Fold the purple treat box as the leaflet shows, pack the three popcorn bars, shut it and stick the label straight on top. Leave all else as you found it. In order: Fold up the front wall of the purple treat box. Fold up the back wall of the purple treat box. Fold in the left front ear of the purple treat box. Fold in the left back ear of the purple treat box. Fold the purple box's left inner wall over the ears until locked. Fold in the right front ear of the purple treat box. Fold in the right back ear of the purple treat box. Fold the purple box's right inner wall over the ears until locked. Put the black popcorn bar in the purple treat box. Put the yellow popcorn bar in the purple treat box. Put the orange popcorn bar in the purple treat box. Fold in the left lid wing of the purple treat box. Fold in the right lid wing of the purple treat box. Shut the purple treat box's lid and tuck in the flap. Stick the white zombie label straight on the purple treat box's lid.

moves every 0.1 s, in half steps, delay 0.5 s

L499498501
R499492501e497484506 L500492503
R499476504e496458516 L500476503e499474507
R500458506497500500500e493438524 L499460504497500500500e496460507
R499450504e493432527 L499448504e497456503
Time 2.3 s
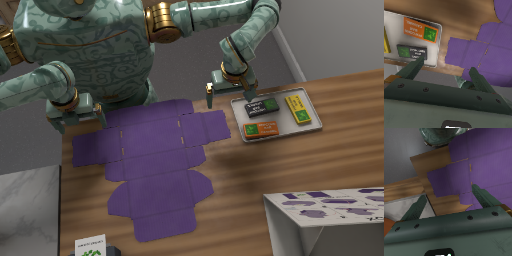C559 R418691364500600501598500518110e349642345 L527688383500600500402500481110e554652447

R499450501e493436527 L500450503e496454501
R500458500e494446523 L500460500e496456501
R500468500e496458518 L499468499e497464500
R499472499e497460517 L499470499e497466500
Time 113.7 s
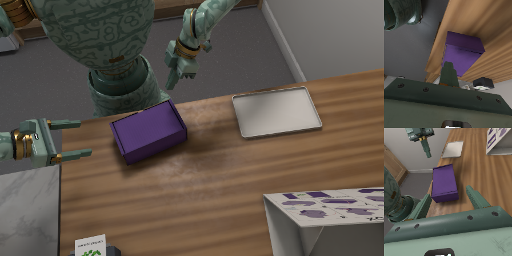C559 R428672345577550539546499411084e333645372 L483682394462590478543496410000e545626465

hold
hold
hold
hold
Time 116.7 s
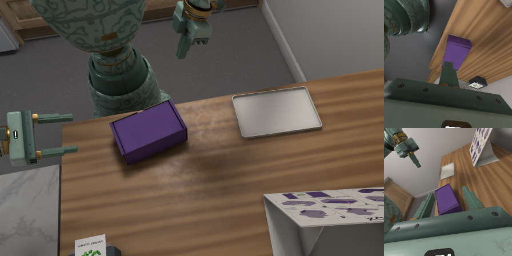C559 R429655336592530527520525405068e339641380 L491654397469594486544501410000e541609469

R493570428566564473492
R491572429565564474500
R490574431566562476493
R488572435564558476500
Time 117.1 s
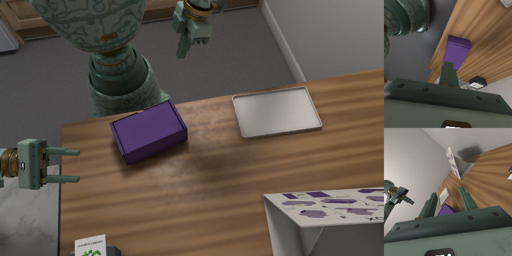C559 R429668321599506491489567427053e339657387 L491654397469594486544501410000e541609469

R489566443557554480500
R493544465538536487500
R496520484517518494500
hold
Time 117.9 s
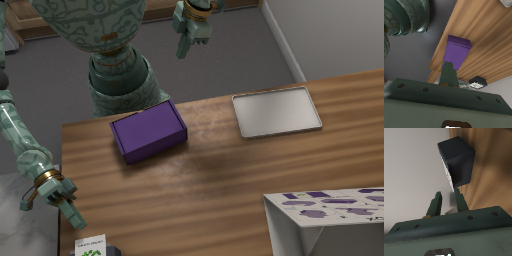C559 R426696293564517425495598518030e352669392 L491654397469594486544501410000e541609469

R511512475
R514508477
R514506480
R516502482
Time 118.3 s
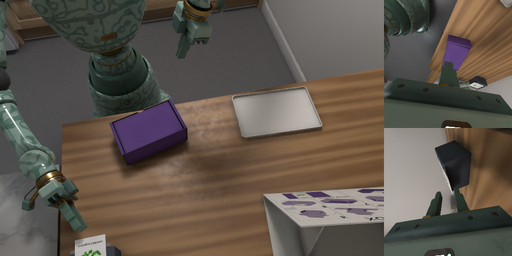C559 R426697293562518424496598520030e353669392 L491654397469594486544501410000e541609469

R510502490
hold
hold
R499498501501500499470
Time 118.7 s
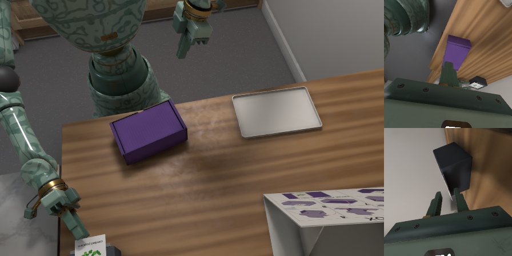C559 R428700287562518424496598520030e363667390 L491654397469594486544501410000e541609469

R501498501
R501498501500500500500
hold
R499504501
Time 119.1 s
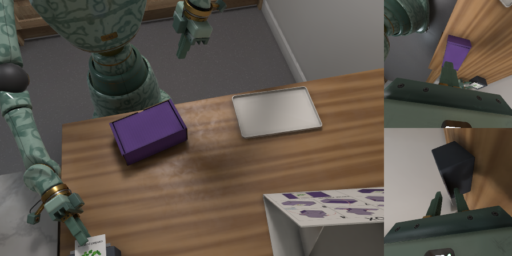C559 R430700285562518424496598520030e370664389 L491654397469594486544501410000e541609469

R500492500
R500476497
R500462497
R499458499
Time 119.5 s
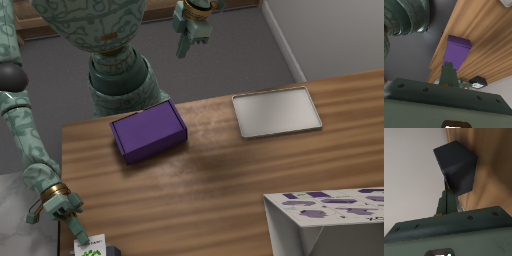C559 R430699285562517424496598520000e370664389 L491653397469594486544501410000e541609469

R496454510
R494448523
R493448535
R492452540
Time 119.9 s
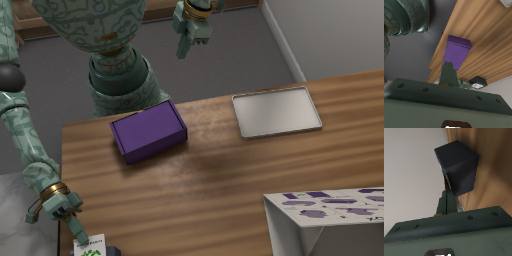C559 R430697285562518424496598520000e367664388 L491654397469594486544501410000e541609469

R493468527
R497486511
R500494503
hold
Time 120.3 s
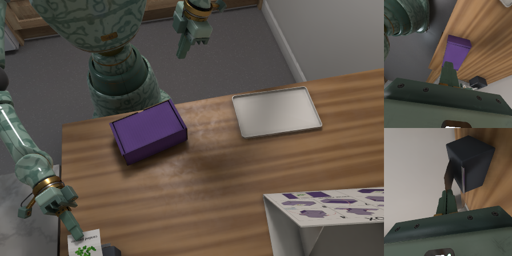C559 R430687286562518424496598520000e356660386 L491654397469594486544501410000e541609469

hold
hold
R513502549500496500500 L476526470482540496500
R526506599497492500500 L452552441465580490500
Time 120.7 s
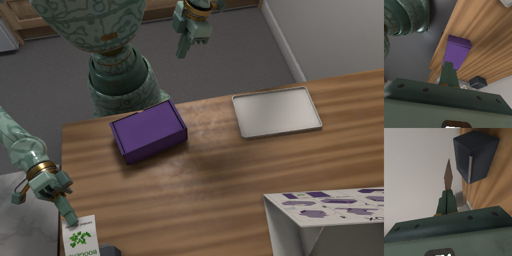C559 R428681292562518424496598520000e346657385 L491654397469594486544501410000e541609469

R529508616497490500500 L442562431458594489500
R530506614499490499500e469538537 L442560431456594490500
R533506614499490499500 L443562429456594490500
R530504612497490497500 L442562431455594489500
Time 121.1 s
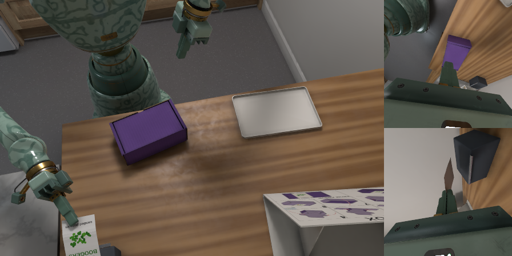C559 R428680292562518424496598520000e346657385 L491654397469594486544501410000e541609469

R529504610497490497500 L442562431455596489500
R529506607497490500500 L445558437459588490500
R530504606497490500500 L466536461473554493500
R530504606499490499500
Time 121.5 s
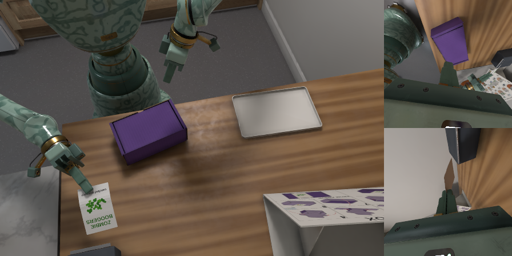C559 R435682315567517428495598519000e337663391 L480666383465592481481473406000e535616457

R530504606499490499500
R529506605497490500500e506528528 L500498500499500501500
R527508600497490500500e509528528
R526512593499492499500e511530534
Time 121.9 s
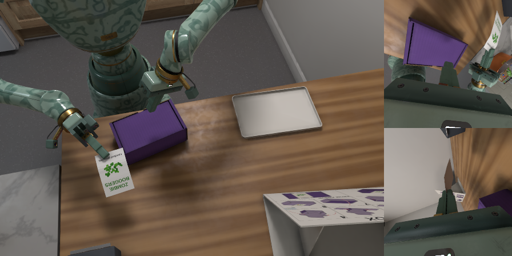C559 R440683336572516432495598517000e334671399 L470678370459589480429455445000e524625444

R519524566499494499500e510528532
R511538540499496499500e506522531
R504546516e503518525
R501542504e503512520
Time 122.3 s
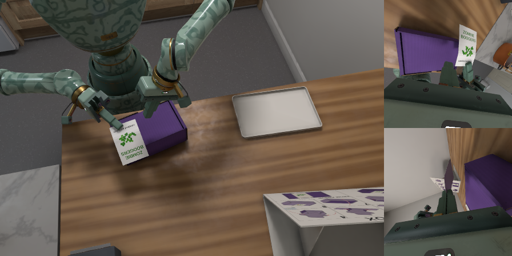C559 R447684359576515437494599516000e334677406 L467681367458588479421453460000e522626443

R500528500
R499510499
hold
hold
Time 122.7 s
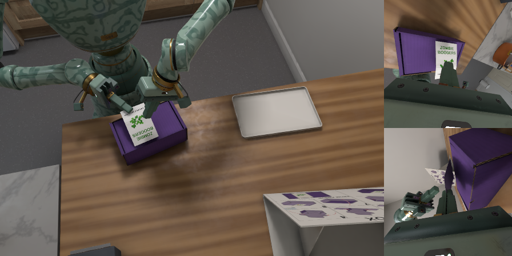C559 R451690377580514441493599514000e336683413 L467681367458588479421453461000e522626443

hold
L497526486
R499500501 L493554470
L490566465
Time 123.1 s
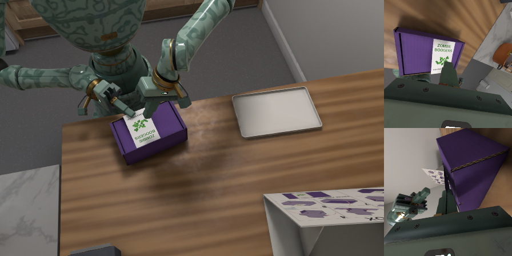C559 R452696377580513441493599514000e337685416 L467681367458588479421453461000e522626443

L490560468
R499498501 L494546480
L497532492
L499522499
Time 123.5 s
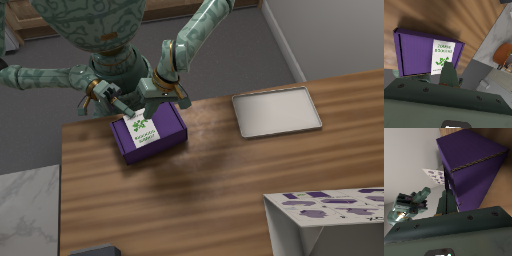C559 R452696377580514441493599514000e337685415 L467683365458588479421453461000e521627442

R500498500500500500512 L497518500
R500496500 L500510500
R497494503
R487496516
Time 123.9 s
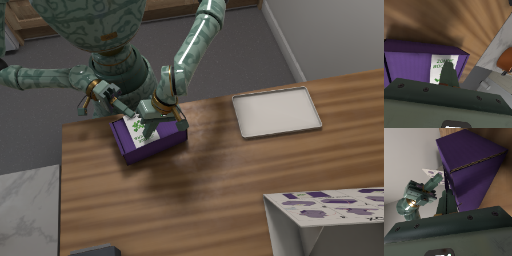C559 R451697377580514441493599514000e336685416 L465696359458588479421453461000e513634438

R470496524
R453484510
R439472490 L500506500
R429460475 L499498501
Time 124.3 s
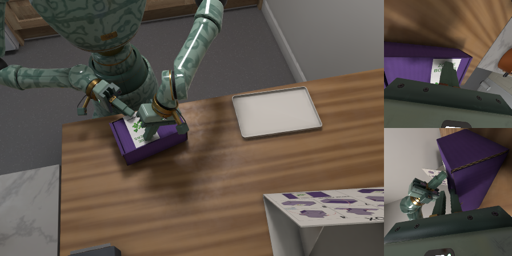C559 R451696377580514441493599514012e337685415 L465699359458588479421453461000e512636437

R424452466 L496488507
R424450463 L483486537
R425452468499502499509e432430489 L472492562
R439460493 L479510550
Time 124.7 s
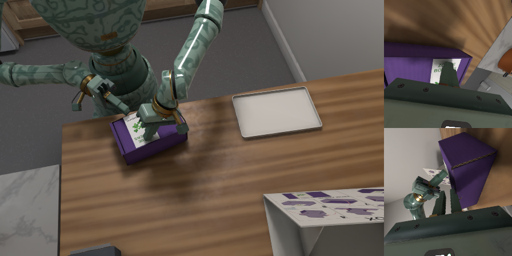C559 R445694380580514441493599514012e330683417 L465699359458588479421453461000e512636437

R452472517500500500508 L492522520
R459478527 L499516504
R462480527 L499506501
R477486517 L499494501
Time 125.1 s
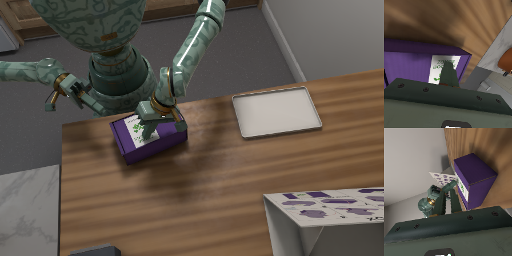C559 R429685373580514442493599514012e314671414 L463697362458588479421453461000e515635439

L494484509
R500500500 L483484537
L473494561
L478510548
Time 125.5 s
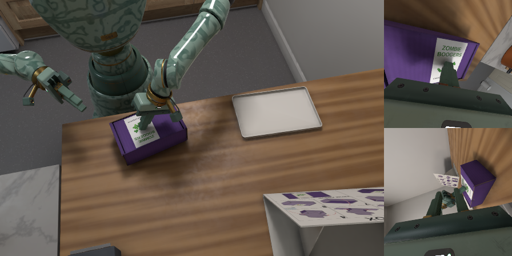C559 R419678375580514442493599514029e303659416 L461700368458588478421453461000e518636442

L490524521
L497520503
L500502500
L501482501
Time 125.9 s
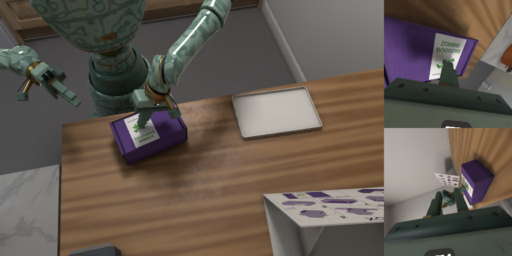C559 R415676377580514442493599514029e300656417 L459697371458588479421453461000e520635443

L507458507501502499515
L528440525
R500498503 L550438544500500500518
L558442549
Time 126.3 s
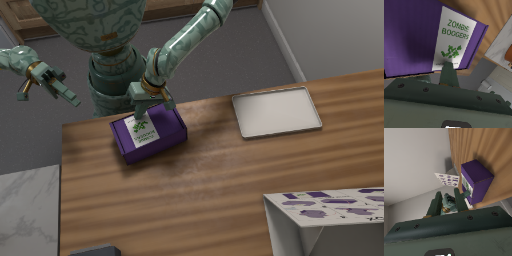C559 R415676378580514442493599514029e300656417 L456700378458588479421453461000e523636445

L554448545
L535466530
L514484514
L504494504
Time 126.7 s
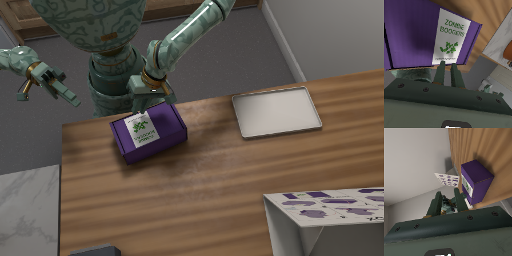C559 R415676377580514442493599514029e300656417 L458692380458588479421453461015e526631448

hold
hold
hold
hold
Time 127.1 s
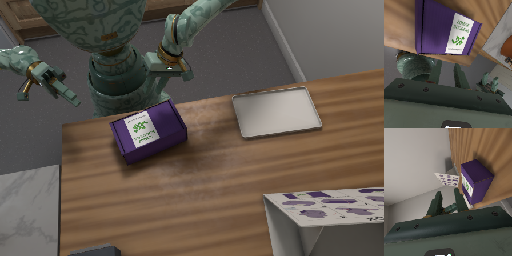C559 R415676378580514442493599514029e300656417 L469682388458588478421453461030e536625458

hold
L500502500
hold
hold
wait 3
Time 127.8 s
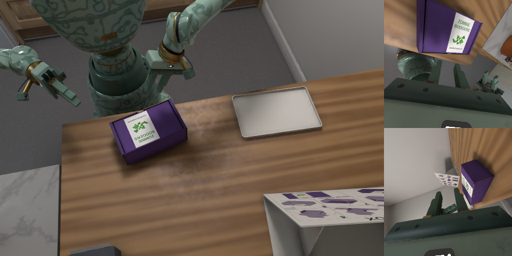C559 R415676378580514442493599514029e300656417 L470681389458588479421453461030e536625459

hold
hold
hold
hold
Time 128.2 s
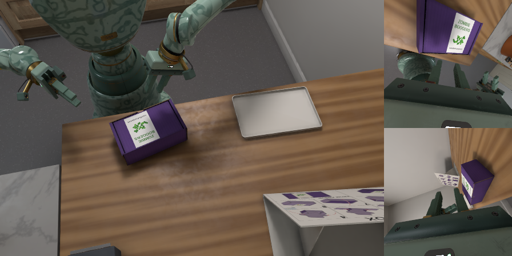C559 R415676378580514442493599514029e300656417 L470682389458588479421453461030e536625459

hold
hold
hold
hold
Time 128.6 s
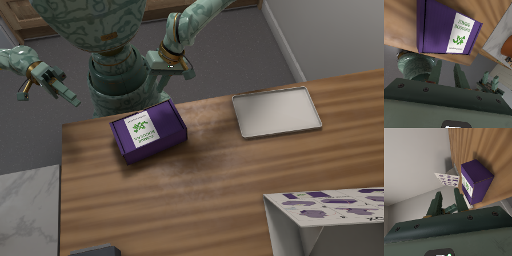C559 R415676378580514442493599514029e300656417 L470682389458588479421453461030e536625459

done
